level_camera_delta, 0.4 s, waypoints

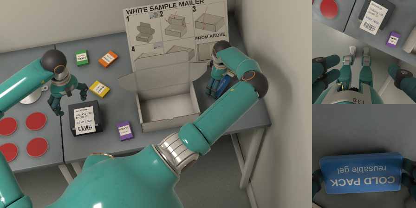R 167 1627 1059, 0 100 0, -59 0 -81, 105, tips 0 -64 146, 12 58 147, -12 58 147. L -354 1306 794, 0 100 0, 85 0 53, 69, tips 0 44 145, 12 -42 147, -12 -43 146. Base. Camera 1659, -5 86 51, 100 6 0

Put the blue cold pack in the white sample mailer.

R505421463500524500485t500515502i500488501m500488501 L500500500500500500501t500500500i500500500m500500500 B500500500
